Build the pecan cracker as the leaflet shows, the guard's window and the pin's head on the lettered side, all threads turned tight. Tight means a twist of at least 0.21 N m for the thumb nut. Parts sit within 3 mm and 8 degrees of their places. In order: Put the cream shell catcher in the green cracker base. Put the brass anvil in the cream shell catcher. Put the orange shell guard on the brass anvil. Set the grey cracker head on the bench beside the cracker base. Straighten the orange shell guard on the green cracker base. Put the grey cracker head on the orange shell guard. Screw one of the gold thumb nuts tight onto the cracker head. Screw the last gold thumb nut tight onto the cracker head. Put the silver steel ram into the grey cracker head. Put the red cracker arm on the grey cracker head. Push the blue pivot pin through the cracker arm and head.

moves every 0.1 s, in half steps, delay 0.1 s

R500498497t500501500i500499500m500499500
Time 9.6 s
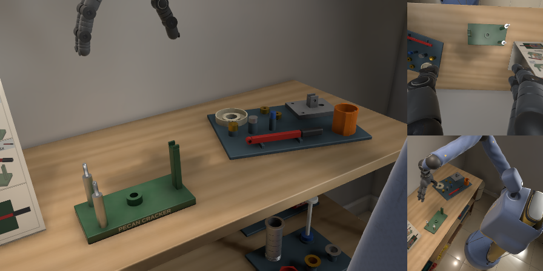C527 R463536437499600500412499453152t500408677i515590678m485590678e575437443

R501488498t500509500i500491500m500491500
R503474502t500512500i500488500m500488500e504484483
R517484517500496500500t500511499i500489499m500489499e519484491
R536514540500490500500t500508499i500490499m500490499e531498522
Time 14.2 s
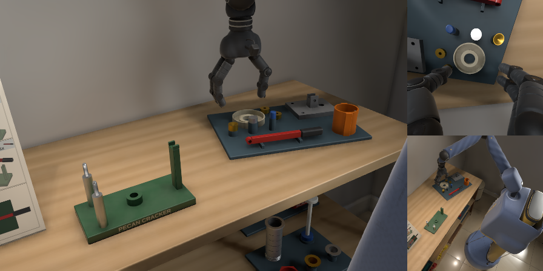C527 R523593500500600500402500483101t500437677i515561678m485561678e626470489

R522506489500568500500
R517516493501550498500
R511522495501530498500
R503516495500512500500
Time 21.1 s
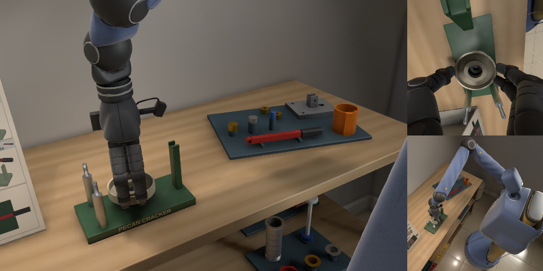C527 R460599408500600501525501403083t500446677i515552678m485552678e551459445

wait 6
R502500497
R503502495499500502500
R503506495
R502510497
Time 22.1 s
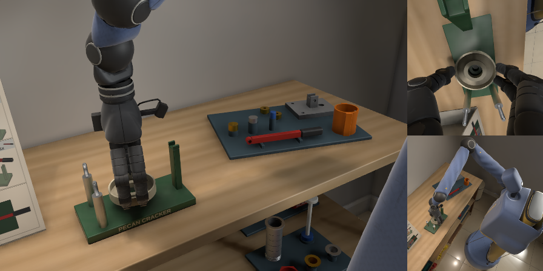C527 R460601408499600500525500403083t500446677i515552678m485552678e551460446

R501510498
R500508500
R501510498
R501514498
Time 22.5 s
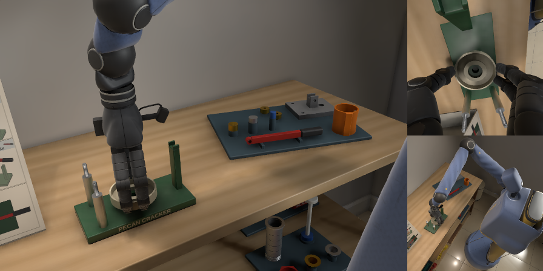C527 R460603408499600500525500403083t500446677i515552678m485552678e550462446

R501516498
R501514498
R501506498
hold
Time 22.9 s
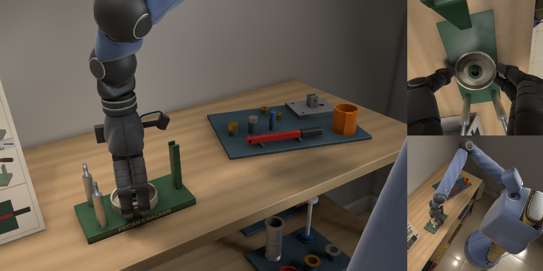C527 R460606408499600500525500403083t500446677i515552678m485552678e549464447

hold
R501502498t500508500i500493500m500493500
Rt500500501i500500501m500500501
Rt500499500i500502500m500502500
Rt500498500i500503500m500503500
Rt500497500i500504500m500504500
Rt500494500i500506500m500507500
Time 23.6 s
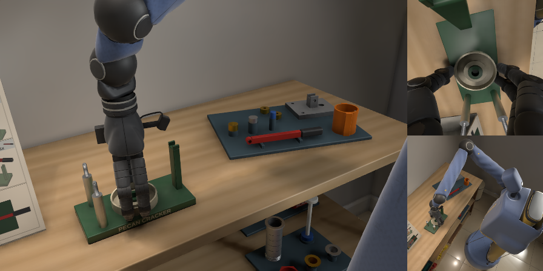C527 R460606408499600500525500403089t500443677i515555678m485554678e549464447

Rt500496500m500507500
Rm500508500
hold
Rm500504500
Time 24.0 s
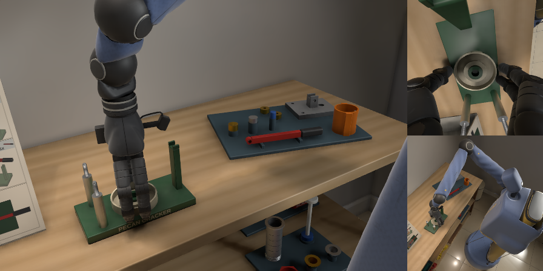C527 R460606408499600500525500403099t500439677i515559678m485562678e549464447

R500492497m500501500
R500480497m500498500
R500472500
R502470501
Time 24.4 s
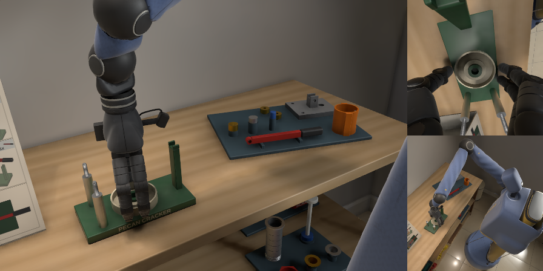C527 R460602408499600500525500403098t500439677i515559678m485561678e550462447

R501476498e506486492
Rm500499500
hold
hold
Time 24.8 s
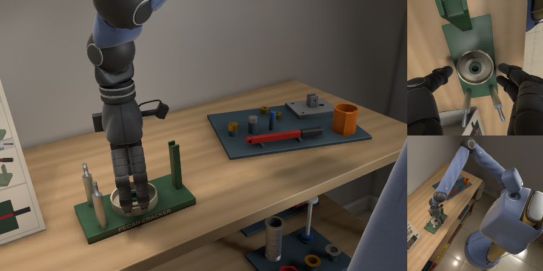C527 R460600407499600500525500403098t500439677i515559678m485560678e551460445

hold
R501480498t500508500i500492500m500492500
R503458502t500511500i500488500m500488500
R510432510i500488500m500488500
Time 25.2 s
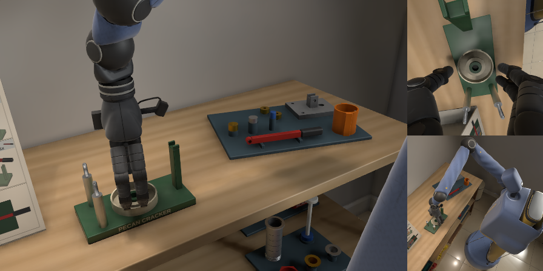C527 R461594408499600500525500403082t500447677i515551678m485552678e553458445

R518414523t500506500i500488500m500488500
R535410547t500510500i500488500m500488500e566446510
R554416570t500511500i500488500m500488500e582446519
R567436589500498497500t500512500i500488500m500488500e590460532
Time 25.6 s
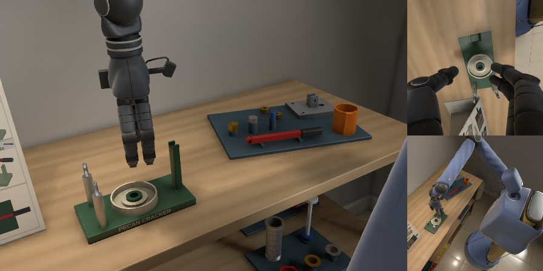C527 R468578418499600500525501403061t500456677i515540678m485540678e568446447

R575456599t500512500i500488500m500488500e587474539
R577474603500498497500t500513500i500494500m500489500e588482542
R577486603t500506500i500494500m500495500e583488542
R575500602501498498500i500499500m500499500e577498540
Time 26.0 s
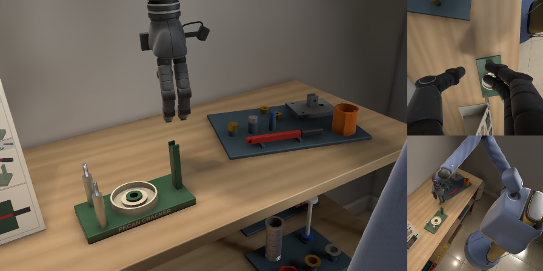C527 R485571440499600499527500404036t500470677i515530678m485528678e588441456

R575512602t500506498i500493499m500495499e570504540
R575526599501498498500t500503500i500498500m500498500e563512542
R573536598t500506498i500496499m500496499e559518541
R571544597t500499500i500501500m500501500e553524540
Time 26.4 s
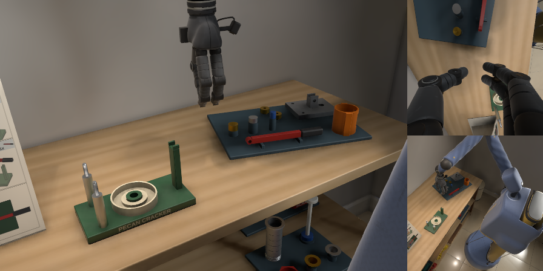C527 R504578466499600499528499404028t500474676i515525678m485525678e604443466

R568546592501498498500t500499500m500501500e548526539
R554554570t500498501i500501500e532536542
R535562544e521562557
R517556522e507560549
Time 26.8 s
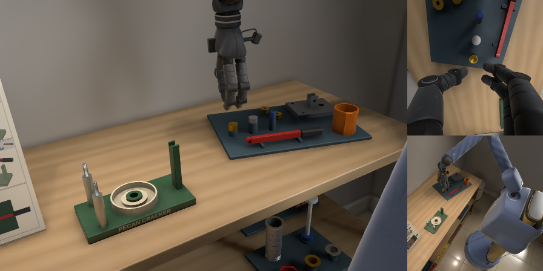C527 R514589479500600499529499404031t500473676i515526678m485526678e613452476

R505542506e495538528
R500518497e492518511
R499502494
hold
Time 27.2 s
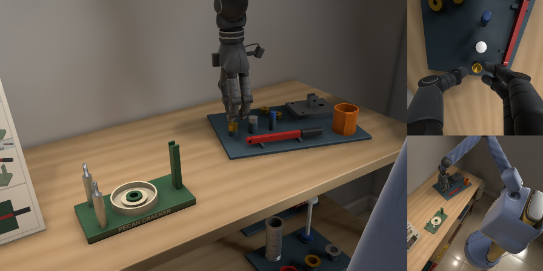C527 R515595481500600500529500404031t500473677i515526678m485526678e613457479

R500498497
hold
hold
R498498496
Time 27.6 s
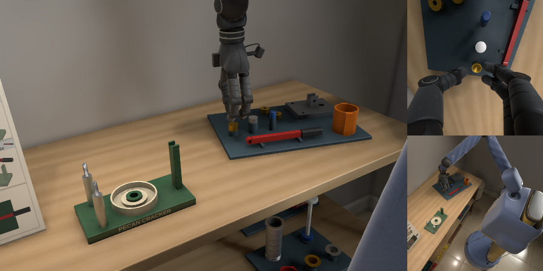C527 R515595481500600500529500404031t500473677i515526678m485526678e613457479

R496498495
hold
hold
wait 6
R500514497
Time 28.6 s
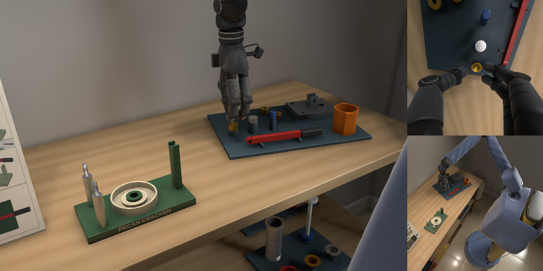C527 R514595480500600500529500404031t500473677i515526678m485526678e612457479

R500530497
R500536497
R500532497
R500518497
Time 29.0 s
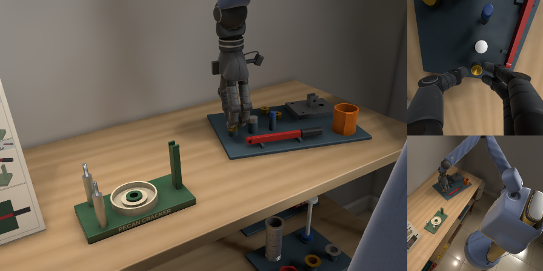C527 R514603480500600499529499404031t500473677i515526678m485526678e610461482

R500504497
hold
hold
Rt500504500i500497500m500497500
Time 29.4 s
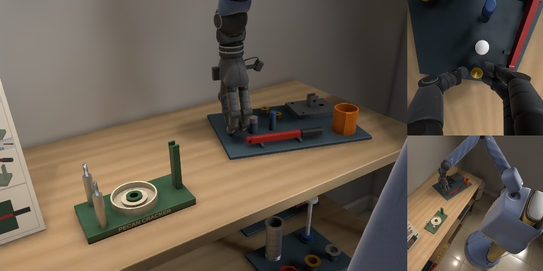C527 R514604480500600500529500404031t500473677i515526678m485526678e610462482

Rt500508500i500493500m500493500
Rt500506498i500496499m500496499
Rt500502500i500498500m500498500
Rt500504500i500496500m500496500
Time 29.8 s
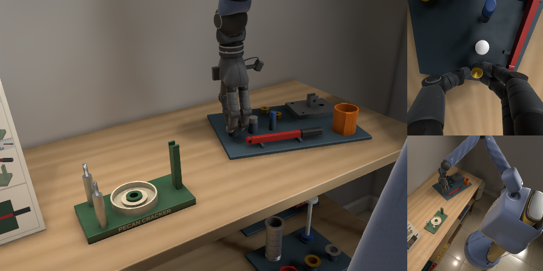C527 R514604480500600500529500404020t500479676i515521677m485521677e610462482

Rt500503501i500497501m500497501
Rt500504500i500496500m500496500
Rt500506497i500496498m500496498
Rt500515493i500489495m500489495
Rt500523489i500483493m500483493
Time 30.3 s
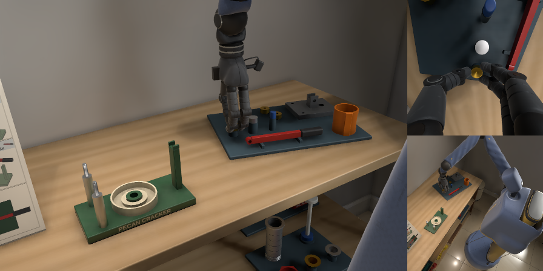C527 R514604480500600500529500404014t500482676i515519677m485518677e610462482

R500496497i500482493m500483493
R500486497t500522490i500482493m500483493
R500474497i500481492m500482493
R498464496e505480489
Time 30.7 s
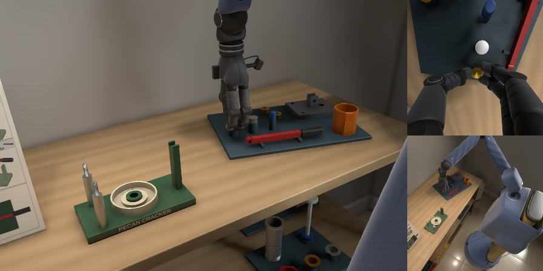C527 R514601480500600500529500404013t500483675i515519677m485518677e611461481

R496456495
R489438485
R479422471
R459420444e478460462
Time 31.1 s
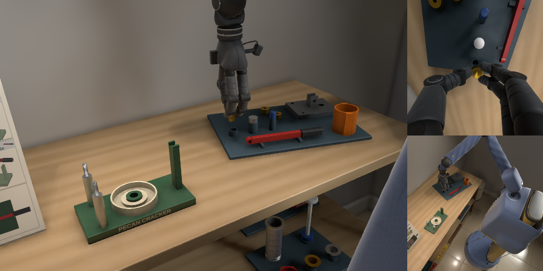C527 R512589477500600500529500404013t500483675i515519677m485518677e612453477

R438428417500498500500e453462455
R427438402e439470455
R423448397500498500500e434480458
R422460396500498500500e428488459
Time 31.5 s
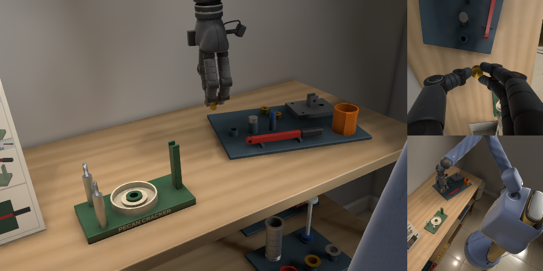C527 R497575458500600500530500405013t500483675i515519677m485518677e600446466

R423472394500498500500e423494460
R422486392e417502461
R421498390499498502500e413510461
R421512390e410518461
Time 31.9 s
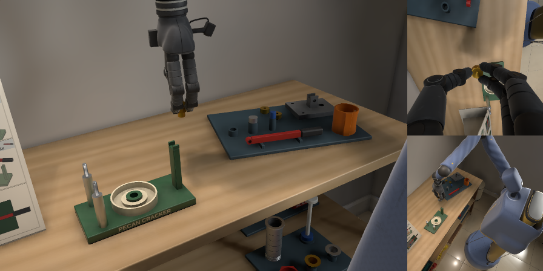C527 R477572432500600500532500405013t500483675i515519677m485518677e582445456

R421524393499498502500e408526460
R428542401e409536463
R437556412499498502500e413544471
R455572439e429550487
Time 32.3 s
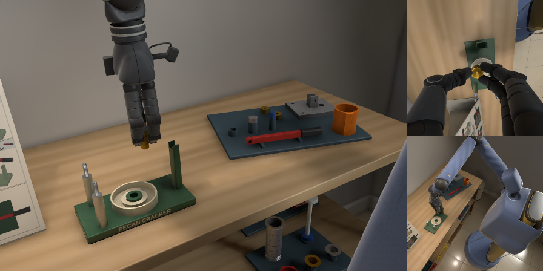C527 R464581413500600500533500405013t500483675i515519677m485518677e561451447

R475580463499498502500
R490568483
R499546494
R503520500
